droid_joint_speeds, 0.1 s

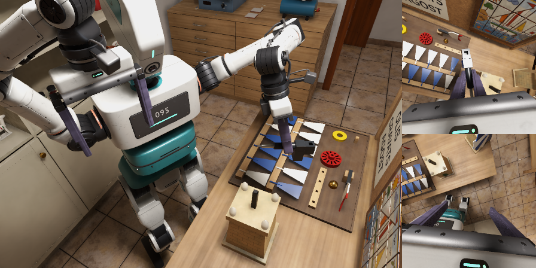R joints 166 23 -124 73 -27 115 -136, 331 -171 516, 0 0 -100, 0 -100 0, 128. L joints 132 49 -102 109 104 -95 112, 455 233 314, 32 8 -95, 77 -61 21, 18. Torso joints 377. Base. Camera 776 -234 888, -62 36 -69, 56 82 -8

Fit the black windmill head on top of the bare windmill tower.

[0.00, 0.03, 0.00, 0.07, 0.00, -0.04, 0.02, 0.00, -0.07, -0.69, 0.26, -0.36, 0.21, 0.05, -0.25, 1.00, 0.013, 0.000, 0.000, 0.00]
